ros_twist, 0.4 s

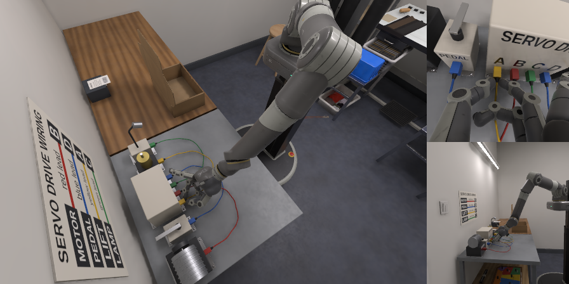R 719 143 848, 69 -18 -70, -10 -98 15, 5, tips 0 -17 177, 30 125 157, 0 11 179, -30 -25 119. Camera 800 400 1669, -33 -42 -84, -80 60 1

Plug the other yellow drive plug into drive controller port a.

twist: {linear: {x: -0.004, y: 0.005, z: -0.001}, angular: {x: 0.00, y: 0.00, z: 0.00}}
gripper: {position: 0.003}
thumb: {thumb_x: 0.000, thumb_y: -0.001, thumb_z: -0.004}
index: {index_x: 0.000, index_y: 0.000, index_z: 0.000}
middle: {middle_x: 0.000, middle_y: 0.000, middle_z: 0.000}
ring: {ring_x: 0.000, ring_y: 0.000, ring_z: 0.000}
